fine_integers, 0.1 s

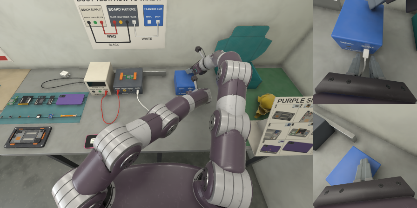R 696 -235 98, 47 44 -76, 68 -73 1, 0. L 553 -236 40, 65 -2 -76, -3 -100 0, 29. Base. Head -3 54. Camera 13 -5 720, 58 -3 -81, -5 -100 0
69575,-23522,9816,-25457,-10109,-9358,0,55336,-23589,4013,29370,-460,10838,2891,0,0,0,-498,9492

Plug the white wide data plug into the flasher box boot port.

69579,-23510,8984,-25515,-10105,-9225,0,55418,-23672,3906,29378,-464,10825,2891,-3,16,0,-477,9487
